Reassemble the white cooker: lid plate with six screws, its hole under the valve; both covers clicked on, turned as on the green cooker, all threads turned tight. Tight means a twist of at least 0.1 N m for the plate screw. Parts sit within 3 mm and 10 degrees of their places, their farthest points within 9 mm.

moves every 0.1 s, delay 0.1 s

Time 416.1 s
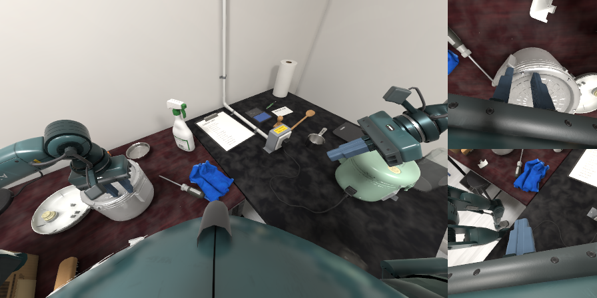C547 R563572313430571510514501599000e630536239 L421604306500600500409500458030e365554257 E498547

L502479499497464495500
L504461499494479491500
L511455501494487489500
L519458503495490488500
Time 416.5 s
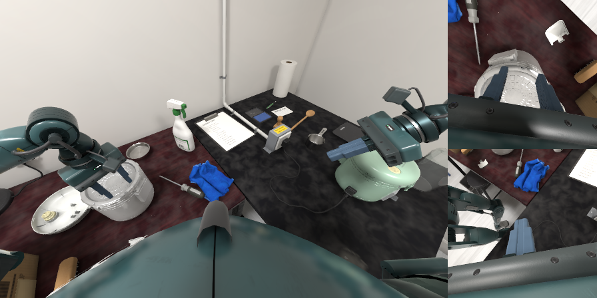C547 R563572313430571510514501599000e630536239 L422595306507600496446501416050e365552257 E498547

L527462506496490487500
L533464508496489487500
L536465510497489487500
L537465510497489487500
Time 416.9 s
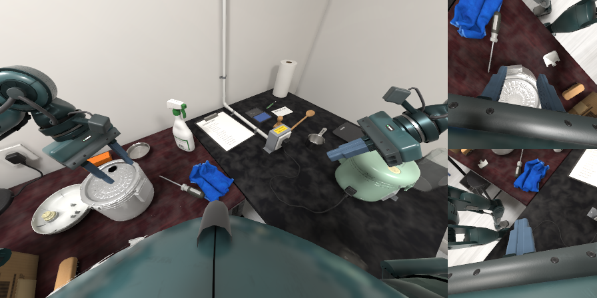C547 R563572313430571510514501599000e630536239 L433577308526596492460503408050e367552265 E498547

L538465510497489487500
L537465510497489487500
L536465510497490487500
L536464510497490487500e513493523
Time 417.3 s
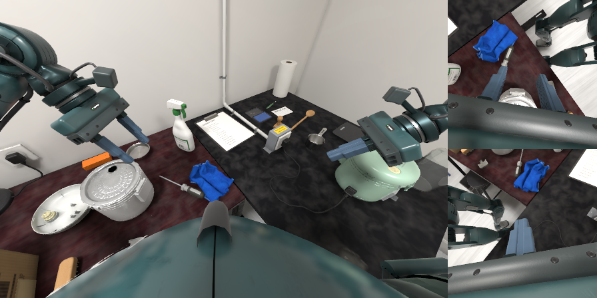C547 R563572313430571510514501599000e630536239 L449562312545589493477504403050e374553277 E498547

L537464511498489487500
L536464510498489487500
L536464511497489486500
L533467510497490487500
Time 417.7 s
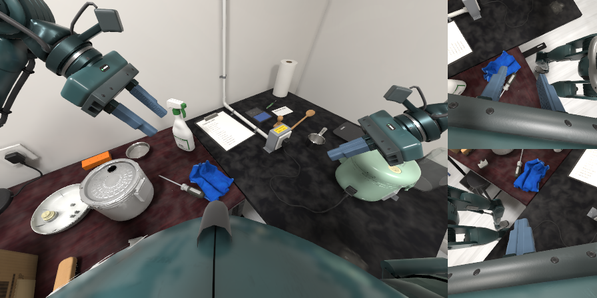C547 R563571313430571510514501599000e630536239 L465545316562579498493503400050e380549288 E498547

L521479506499494492500
L507493502
hold
hold
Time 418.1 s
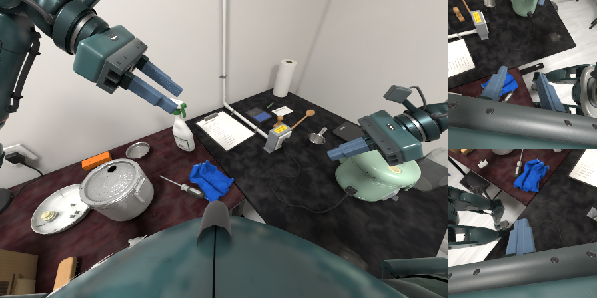C547 R563571313430571510514501599000e630536239 L474536319571571502503500400050e385547293 E498547

hold
hold
B501500503
B502501513
B505502528
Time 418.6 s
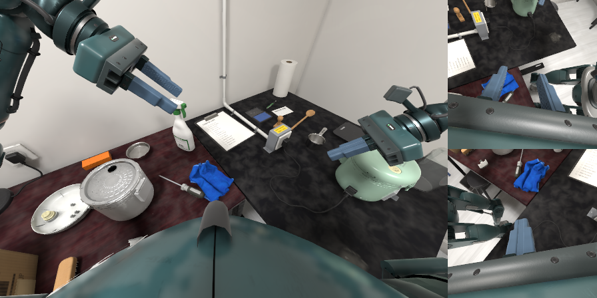C547 R563571313430571510514501599000e630536239 L474536319571571502503501400050e385547293 E498547

B507503543
B509503554
B511504563
B512504568
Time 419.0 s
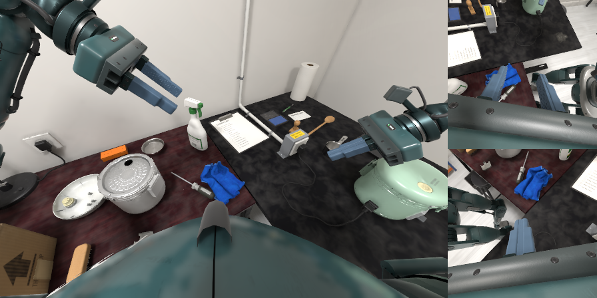C547 R563571313430571510514501599000e630536239 L474536319571571502503501400050e385547293 E497547

B512504572
B512504571
B511505567
B510504560
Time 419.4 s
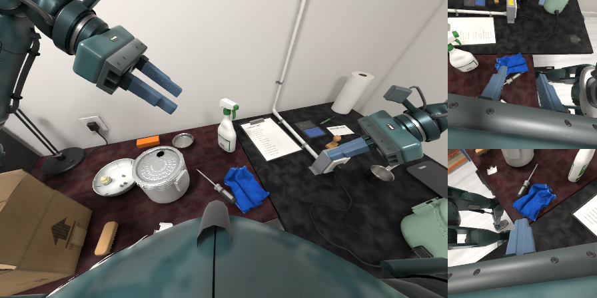C547 R563571313430571510514501599000e630536239 L474536319571571502503501400050e385547293 E498547

B508503552
B506502539
B504502525
B502501511
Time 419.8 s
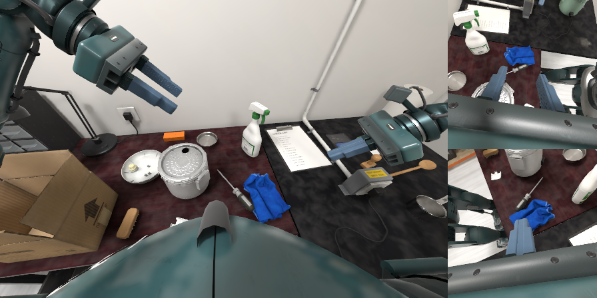C547 R563571313430571509514501599000e630536239 L474536319571571502503501400050e385547292 E498547

hold
hold
hold
hold
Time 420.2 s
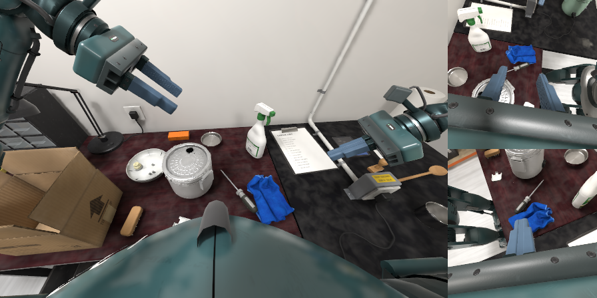C547 R563571313430571510514501599000e630536239 L474536319571571502503501400050e385547293 E498547

R494505500503493498540
R489509499506486497540
R487511499506483496540
R488511499506483496536
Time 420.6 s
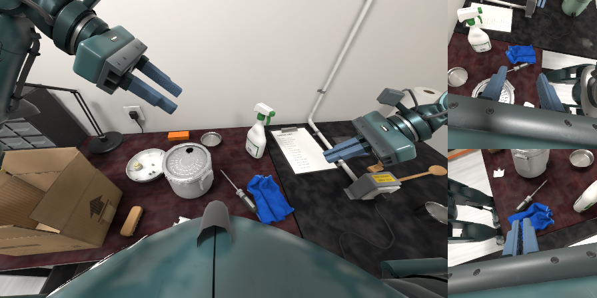C547 R561573313431572506504496600010e630536242 L474536319571571502503501400050e385547293 E498547

R488512499507482496500
R488512499507483496500
R487511499507483496500
R487511499506483496500
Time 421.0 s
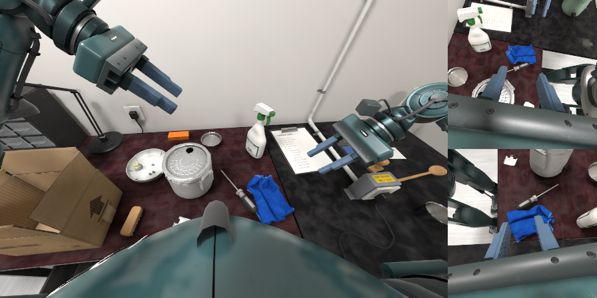C547 R555578312436577495478487597045e629537251 L474536319571571502503501400050e385547293 E498547

R488511499506483496500
R488511500507483497500
R488511500507483497500
R489511499507483496500
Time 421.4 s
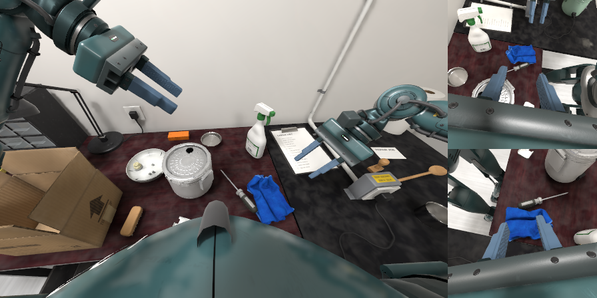C547 R550583312443581487453480586046e628538260 L474536319571571502503501400050e385547293 E498547

R489511499507483496500
R488511500506483496500
R488511501506483496500e491501522
R489511501507484496500e491499520
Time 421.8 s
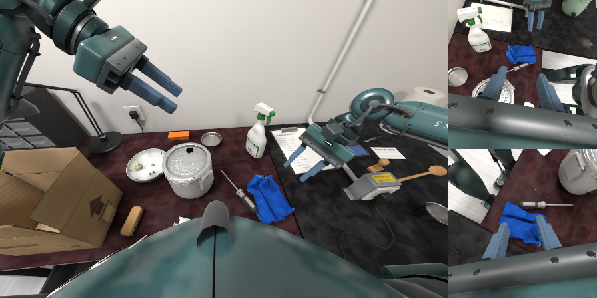C547 R545588312452586482431476568046e624540270 L474536319571571502503501400050e385547293 E498547

R489511500507484496500
R488511500507483496500
R488511501506483497500
R489512500506483497500
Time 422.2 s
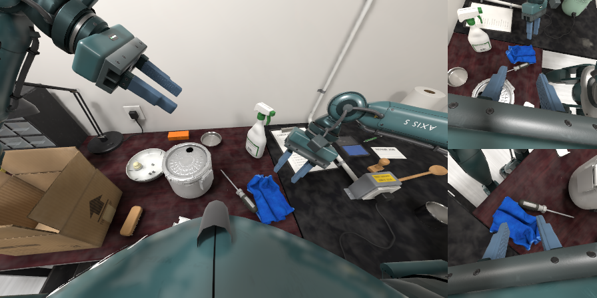C547 R540592312462590480415475546046e620540279 L474536319571571502503501400050e385547293 E498547

R489512500507483496500
R488511501507483496500
R488511501507483496500
R489511502506483496500
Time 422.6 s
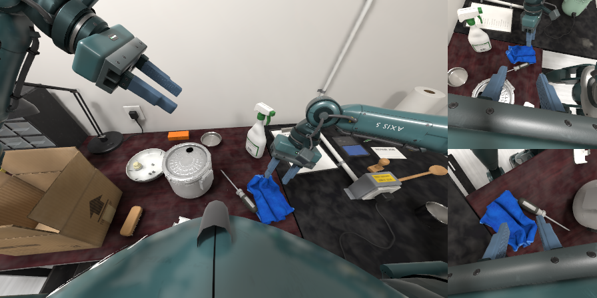C547 R535598313473594480405477520046e614542287 L474536319571571502503501400050e385547293 E498547

R489511501506483496500
R488511501507483496500
R488510501507483497500
R489510502507483497500
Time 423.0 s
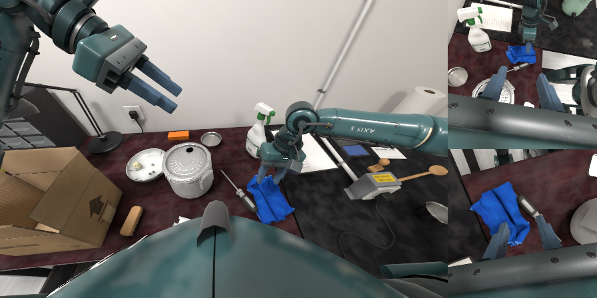C547 R530603313484597484402482492046e608544295 L474536319571571502503501400050e385547293 E498547

R489511502507483496500
R489511502506483496500e481499515
R489511503506483496500
R491511503507484497500
